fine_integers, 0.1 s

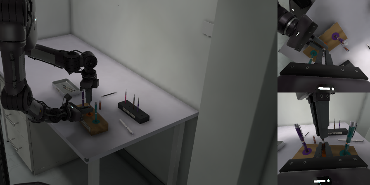R 349 96 75, 84 50 -21, 51 -86 0, 10. L 347 96 126, 0 0 -100, 41 91 0, 9. Base. Camera 204 -1387 998, 22 85 -48, 97 -22 6
34873,9607,7470,-21324,-5897,-17227,953,34661,9573,12594,-6613,-30681,-21,856,0,0,0

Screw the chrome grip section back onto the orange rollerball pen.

34863,9610,7477,-21313,-5889,-17226,49,34994,9491,12610,-6609,-30685,-24,0,-8,-20,4
